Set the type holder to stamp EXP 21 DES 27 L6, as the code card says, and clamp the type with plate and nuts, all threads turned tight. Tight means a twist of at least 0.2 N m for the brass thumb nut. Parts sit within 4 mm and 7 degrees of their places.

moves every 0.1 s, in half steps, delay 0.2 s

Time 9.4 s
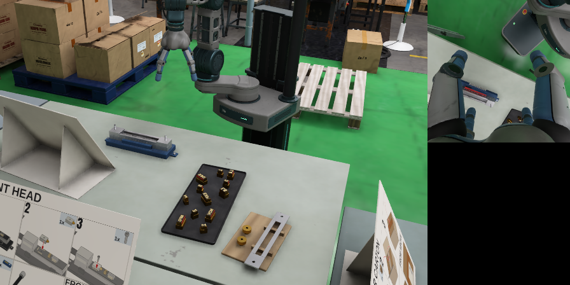C531 R473656651500600500575500434160t500407658i593500658m500593658r407500658e505600712

hold
R500494500
R500480500e500482500
R500464500e500464500
R500452500e500454500
R500454500e500456500
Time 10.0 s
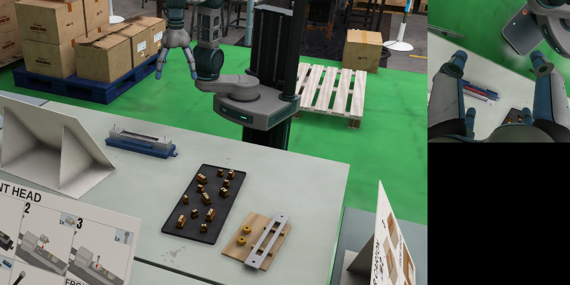C531 R473654651500600500575500434160t500407658i593500658m500593658r407500658e505599712

R500462500e498460499
R500478500e498476499
hold
hold
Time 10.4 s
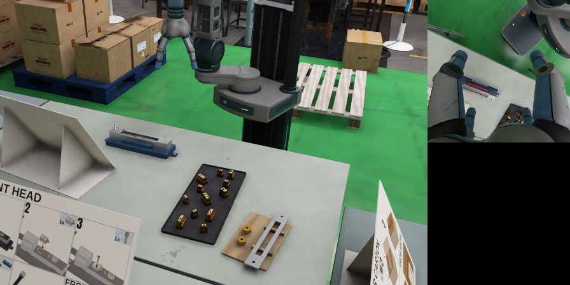C531 R473644651500600500576500434160t500407658i593500658m500593658r407500658e505589712

hold
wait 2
B500500504
B500500512
B500500520
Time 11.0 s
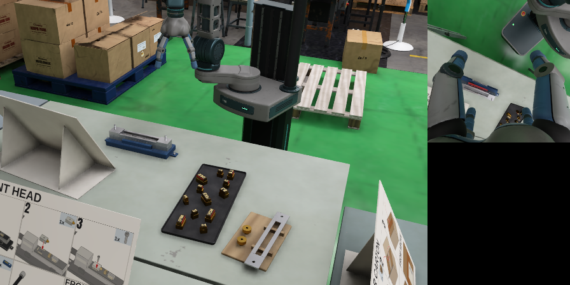C531 R473644651500600500575500434160t500407658i593500658m500593658r407500658e504588712

R501500498 B500500528
B500500535
B500500541
B500500547
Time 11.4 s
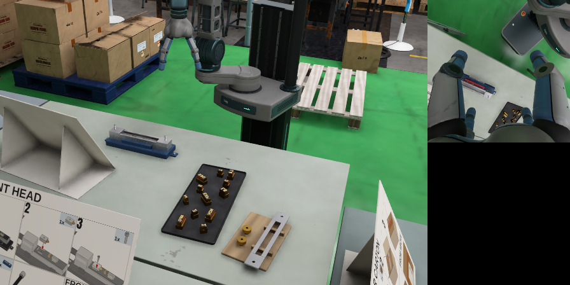C531 R477644647500600500579500439160t500407658i593500658m500593658r407500658e505588709

B500500553
R501500499 B500500559
B500500563
B500500568
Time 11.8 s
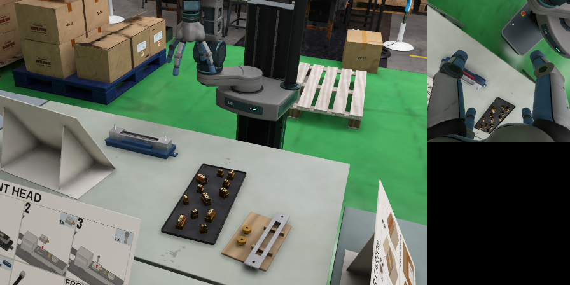C531 R489644636500600500587500451160t500407658i593500658m500593658r407500658e507588702

B500500572
B500500575
B500500578
B500500580
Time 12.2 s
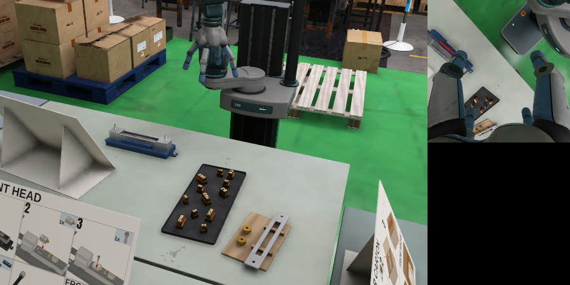C531 R508644624500600500595500470160t500407658i593500658m500593658r407500658e512588692

B500500581
B500500581
B500500581
B500500580
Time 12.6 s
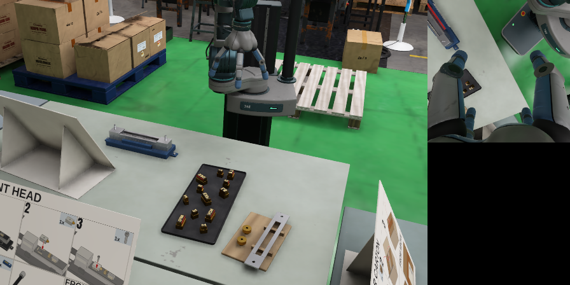C531 R533644615500600500600500494160t500407658i593500658m500593658r407500658e520588683

B500500578
B500500576
B500500573
B500500569
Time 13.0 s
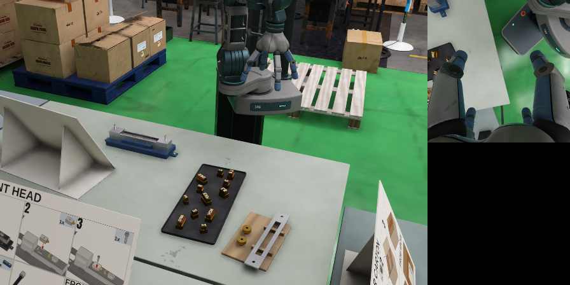C531 R560644613500600500598500519160t500407658i593500658m500593658r407500658e531588675

B500500564
B500500559
B500500554
B500500548
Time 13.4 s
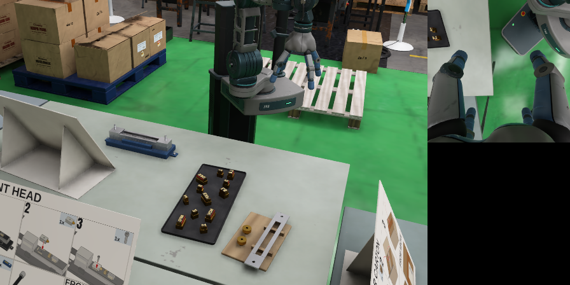C531 R583644616500600500592500540160t500407658i593500658m500593658r407500658e541588671

B500500541
B500500534
R498500499 B500500527
B500500520
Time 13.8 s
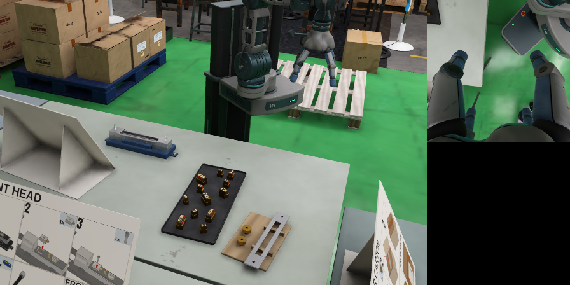C531 R599644622500600500585500553160t500407658i593500658m500593658r407500658e549588669

B500500512
R498500499
B502500496
B505500487
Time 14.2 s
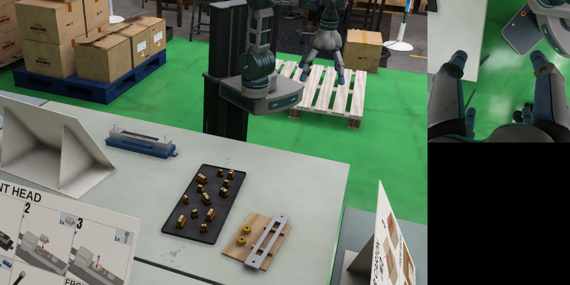C531 R605644625500600500581500559160t500407658i593500658m500593658r407500658e552588669

B509500477
B513500467
B516499458
B520499449
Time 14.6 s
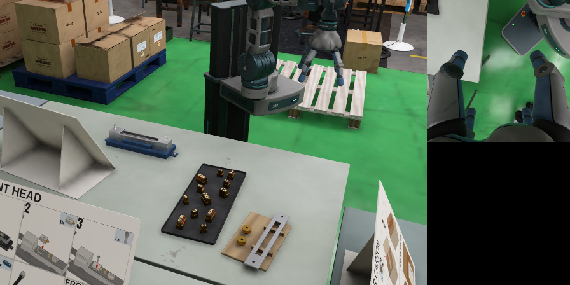C531 R603644622500600500583500556160t500407658i593500658m500593658r407500658e552588667

R498500499 B523499443
B525499438
B527498432
R498500500 B529498427
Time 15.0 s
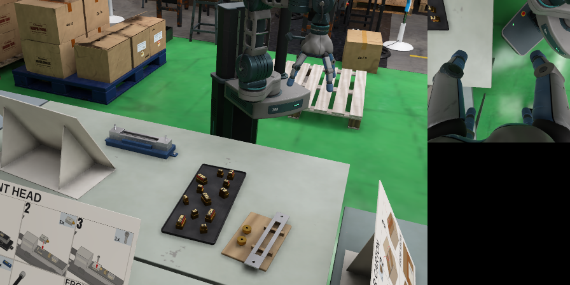C531 R592644608500600500590500543160t500407658i593500658m500593658r407500658e548588661

B531498425
B531498424
B531498422
B531498422
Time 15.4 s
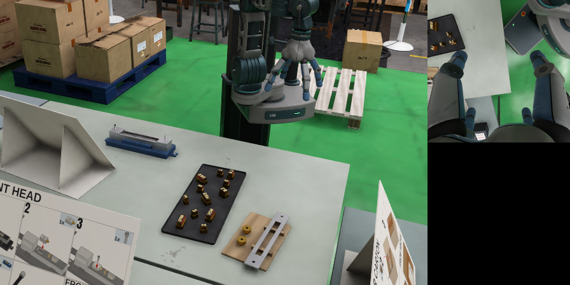C531 R572644592500600500598500522160t500407658i593500658m500593658r407500658e542588653

B531498424
B530498427
B528498432
B525498437
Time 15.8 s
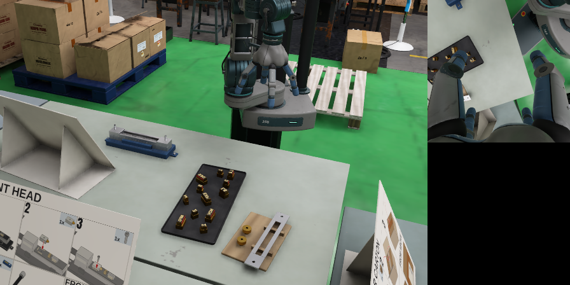C531 R547644579500600500600500498160t500407658i593500658m500593658r407500658e533588646

B523498444
B520499452
B517499460
B514499467
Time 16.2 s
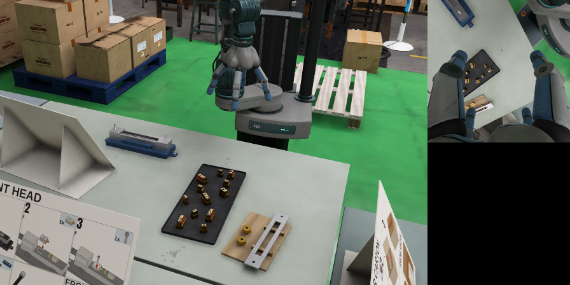C531 R525644574500600500597500477160t500407658i593500658m500593658r407500658e524588642

B510499476
R502500499 B505499486
hold
R503498501
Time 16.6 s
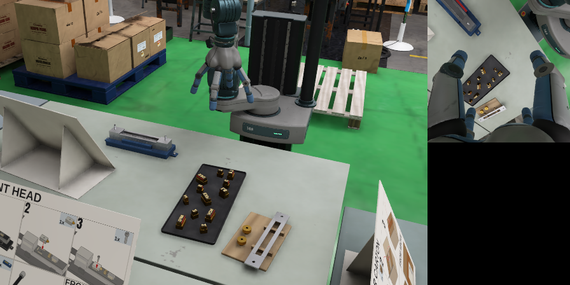C531 R513645572500600500594500467160t500407658i593500658m500593658r407500658e519588641

hold
hold
B500500500
Ri503500499r497500499
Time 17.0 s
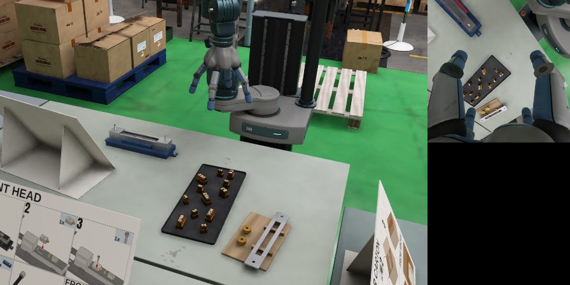C531 R512644572500600500594500466160t500407658i593500658m500593658r407500658e519588641

Ri511500495r489500495
Ri518500490r482500490
Ri523500486r477500486
Ri515500490r485500490
Ri513500490r487500490
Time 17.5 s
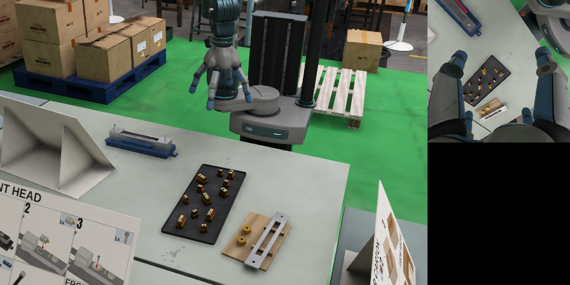C531 R512644572500600500594500467160t500407658i606500651m500593658r394500651e519588641

Ri509500493r491500493
hold
hold
B502500500
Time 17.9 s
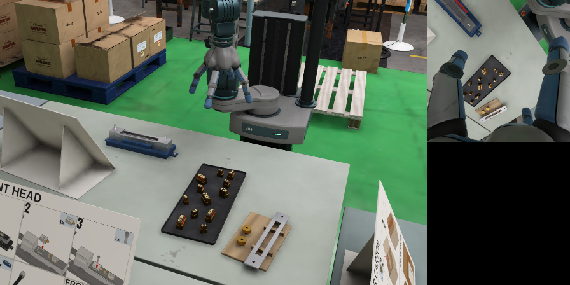C531 R512644572500600500594500467160t500407658i622500640m500593658r378500640e519588641

B506500500
B507500500
hold
hold
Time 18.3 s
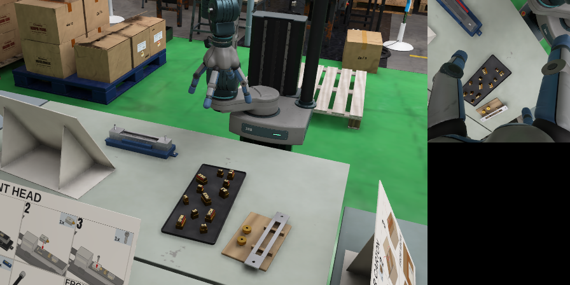C531 R511644571500600500594500466160t500407658i624500638m500593658r376500638e519588640

hold
hold
R492502488500504500500t500502500m500498500e531502492
R493506485500506500500t500512500m500488500e571506488
